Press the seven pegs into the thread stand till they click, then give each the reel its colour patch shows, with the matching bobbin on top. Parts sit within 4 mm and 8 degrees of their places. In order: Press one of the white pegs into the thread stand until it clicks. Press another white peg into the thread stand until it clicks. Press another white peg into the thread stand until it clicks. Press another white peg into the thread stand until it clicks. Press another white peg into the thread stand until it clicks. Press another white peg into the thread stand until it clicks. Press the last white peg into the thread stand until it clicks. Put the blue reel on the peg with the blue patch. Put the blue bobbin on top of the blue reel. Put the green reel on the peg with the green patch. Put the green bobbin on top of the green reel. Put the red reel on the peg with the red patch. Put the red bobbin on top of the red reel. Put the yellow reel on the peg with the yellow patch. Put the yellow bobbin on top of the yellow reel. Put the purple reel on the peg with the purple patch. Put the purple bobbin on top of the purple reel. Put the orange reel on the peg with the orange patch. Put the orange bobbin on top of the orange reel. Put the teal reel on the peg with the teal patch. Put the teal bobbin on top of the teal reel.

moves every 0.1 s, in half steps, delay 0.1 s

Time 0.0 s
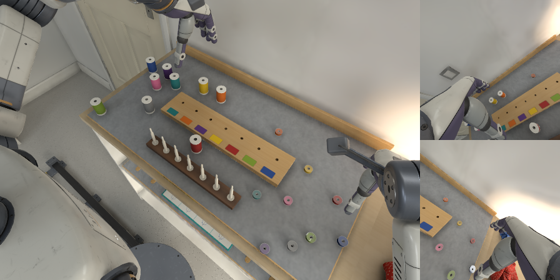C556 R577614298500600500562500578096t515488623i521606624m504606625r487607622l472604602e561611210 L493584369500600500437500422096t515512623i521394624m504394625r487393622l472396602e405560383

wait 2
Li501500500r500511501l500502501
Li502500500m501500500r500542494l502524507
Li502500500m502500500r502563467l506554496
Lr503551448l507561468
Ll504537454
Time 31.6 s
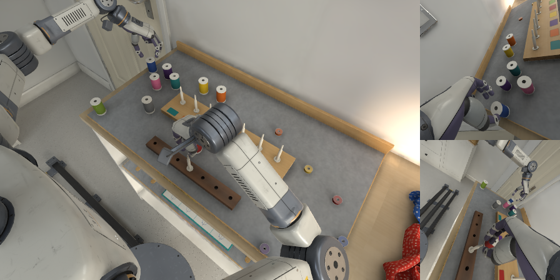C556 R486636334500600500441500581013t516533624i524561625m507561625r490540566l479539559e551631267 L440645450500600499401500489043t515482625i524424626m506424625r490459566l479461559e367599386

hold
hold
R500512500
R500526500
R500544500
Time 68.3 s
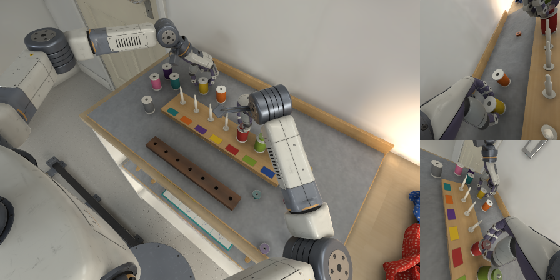C556 R526642360501600501489500599018t515529625i524562626m506562626r490543556l478541551e552630266 L494654420500600500401500489035t515478625i523428625m506429625r490460566l479461560e393600391

R500488500t500495500i500505500m500505500 Lt500495500i500504500m500505500
R502476499t500493499i500508499m500509499r500498504l500500503 Lt500500499i500504500m500505500
R509464496t500496500i500506500m500506500r500499503l500499503 Lt500497499i501500500m500501499
R521456489t500499500i499503500r500498507l501497504 L500498500t501491498i500501500m500502499r500500499l500500499
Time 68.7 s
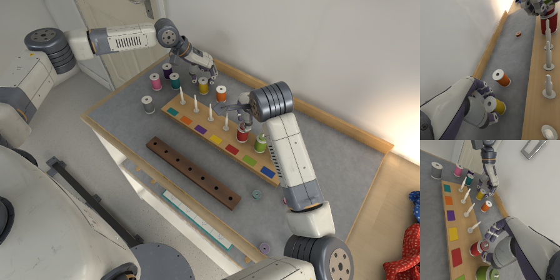C556 R526639360501600500489500599031t515523624i524569625m506569625r490542558l478541553e552629267 L494654420500600500401500489031t515478625i523432625m506433626r490460566l479461560e393599391

R541462478r500499504l501498505 L501482497t501486497i500502499m500503498r500500497l501500497
R559472469r500500504l500500503 L503462491i499504499m500505498
R575486461r500500502l500500503 L511440473500498500500i499506499m500507498r500500497
R586498456r500500502e513496468 L520432454t500490498r500500497l501500498e501460502
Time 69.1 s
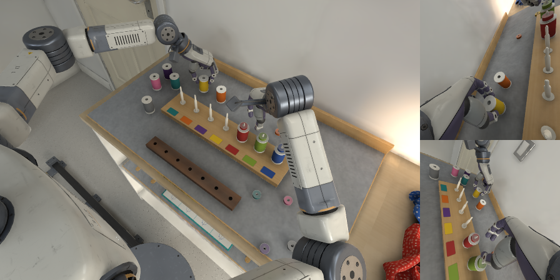C556 R534632356501600501489500599033t515523624i523571625m506571626r490541563l478539557e555625264 L494650419500600500401500489029t515474624i524430625m506431625r490460563l479461557e393598391

R591510453e519498438 L527432432500496500500l500500498
R588518452r500500502l500500501e520494435 L533438419500496500500r500500497l500500498
R588524452r500499501 L535444408500496500500r500499497l500500498
R585528454498500501500r500499501 L538450404498496501500
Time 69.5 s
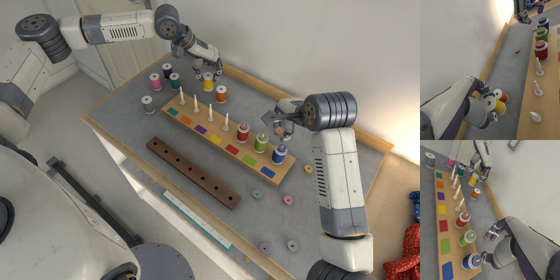C556 R551634347501600500489500599032t515523624i523571625m506571626r490541565l478539559e559624253 L499637406500600500401500486028t515475624i524431625m507432625r490460560l479461554e394591391

R583536458 L538454404498496501500i499504499r500499497l500499498
R579546460 L539456406499494498500
R570558464 L539460406e541464493
R559566469 L537464407500496500500t501489498r500499499l500499499
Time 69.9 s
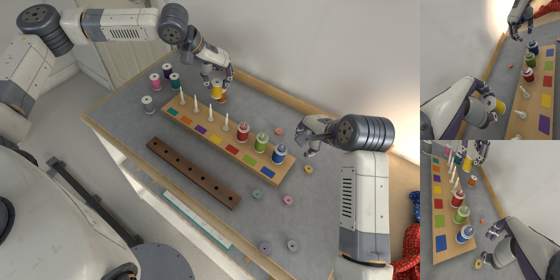C556 R567641339500600500489500599032t515523624i523571625m506571626r490540566l478539559e560625242 L507628387501600500402501483029t515475624i523431625m507432625r490459557l478460552e399585390

R541568478 L532476417498496501500
R527564487 L526490430
R511550495 L518508455r499499499l500499499
R504536499 L510516475
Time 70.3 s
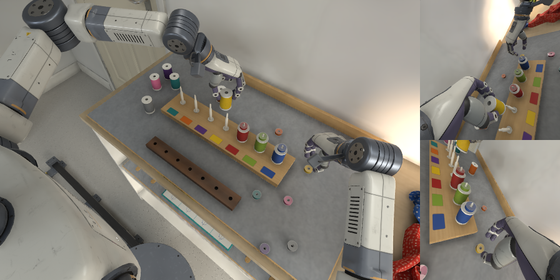C556 R575654334500600500489500599032t515523624i523571625m506571626r490540566l478539559e559629236 L512624372500600499402500481029t515475624i523431625m507432625r490458556l478459551e407579388

R500518500 L503516491
hold
hold
hold
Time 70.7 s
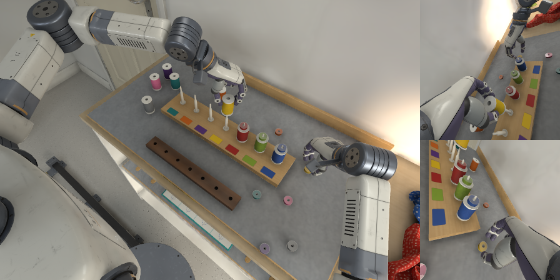C556 R575657334500600500489500599032t515523624i523571625m506571626r490540566l478539559e558630236 L513627370500600499402500481029t515475624i523431625m507432625r489458556l478458551e409580388

R500510500501500502500 L500506500499500498500
R500522500 L501512502
R498524501 L499522503
R498518501 L499528503
R500512500 L500542500e495516503
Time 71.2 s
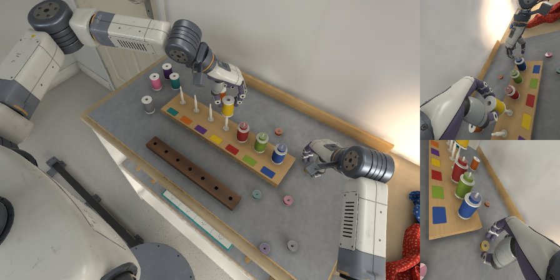C556 R575660334499600500489500599032t515523624i523571625m506571626r490540566l478539559e558632235 L513629370501600499402501481029t515475624i523431625m507432625r489458556l478458551e409582388

R500508500 L500552500e499520503
R500506500 L499558498e499522503
R500502500 L500558500e499526503
L500554500e501522502
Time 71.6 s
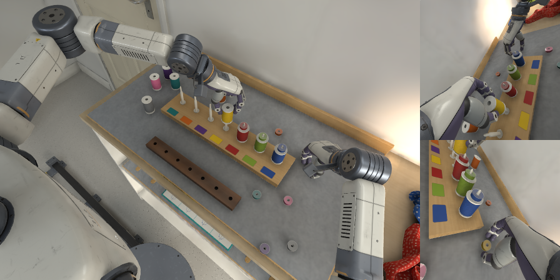C556 R575662334500600500489500599032t515523624i523571625m506571626r490540566l478539559e557632235 L513638370501600499402501481029t515475624i523431625m507432625r489458556l478458551e409585389

L500542500e501522502
L500528500501498497500e497518502
L500516500e498512501
L498510501e500506500
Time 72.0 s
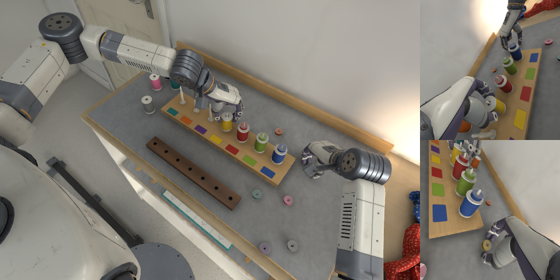C556 R575662334500600500489500599032t515523624i523571625m506571626r490540566l478539559e557632235 L513647370501600499402501480029t515475624i523431625m507432625r489458556l478458551e409590389

L500504500
hold
hold
Rt500505500i500495500m500494500 Lt500492498i500504499m500504498
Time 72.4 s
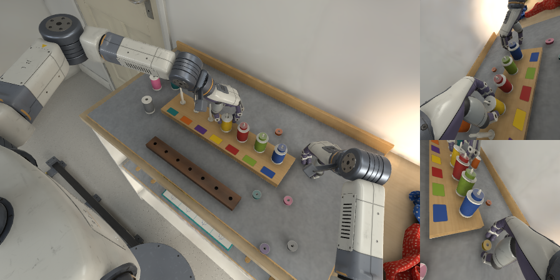C556 R575662334500600500489500599032t515523624i523571625m506571626r490540566l478539559e557632235 L513648370502600499402502480028t515475624i523431625m507432625r489458556l478458551e409590389

L500500500t500497500i500501500m500501500
Rt500505500i500495500m500494500 Lt500501500i500499500m500499500
Rt500505500i500495500m500494500 L500498500t500503500i500497500m500497500
Rt500504500i500495500m500494500 L500488500t500505500i500495500m500495500
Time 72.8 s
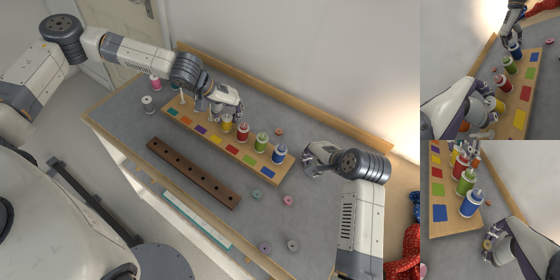C556 R575662334500600500489500599022t515528624i523565626m506564626r490540566l478539559e557632235 L513647370502600499402502480031t515476625i524430625m507431625r489458556l478458551e409590389

Rt500499500i500494500m500499499 L498472501t500507500i500493500m500493500r500500503l501502503
Rt500503499i500499500m500498499 L496452505t500505500i500496500m500495500r500501503l501503505
R500498500t501509498i500498499m500496498r500500499l501500499 L492440510501502502500t500502500m500498500r501502507l500501503
R498482501t501513496i499497498m500495498r500500497l501500497 L480438528r500501504l501501505
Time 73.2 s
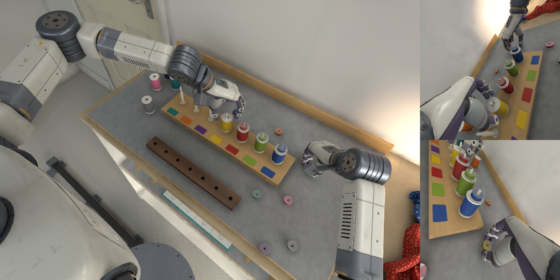C556 R575662334500600500489500599020t515528625i524562626m506562626r490540566l478539559e557632235 L513641370502600499402502480044t515482625i524424625m507424625r490458559l478460554e408588389

R497460502t501510497 L466446543e459474503
R487432509m499494498r500500497l501500497 L449464564498502501500r500500502l501501504e437486505
R474416515i500495499r500500497l501501498 L439478578r500500502e429500505
R455412527r500500497l501501498 L433494587500504500500r500500502e428510504
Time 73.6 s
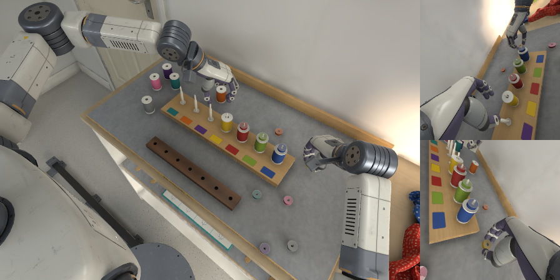C556 R573653335500600500489500599018t515530624i523563625m506562626r490540562l479539556e558630236 L506632380501600499402501481043t515482625i524424625m507424625r490459563l479461558e401584390

R441418534t500510498m500495498r500500497l500500498 L431506588r500500502e429514501
R427428543r500500497l500500498 L431514585501504502500
R419438548l500500498 L433516584
R412450552t501511497r500501498l500501498 L434516586500504500500
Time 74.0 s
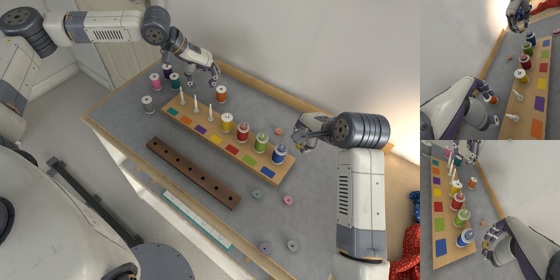C556 R562638342500600500489500599018t515529624i524562625m506562626r491540559l479540553e560626244 L492633396501600499401501484043t515482625i524424625m507424625r490459565l479461559e387586390

R408460553m500494498 L434518586
R405466555 L433518587501504502500e458514494
R405472555i499495498r499501499l500501499 L433520584e461508492
R403478556t500511497 L433518584501504502500
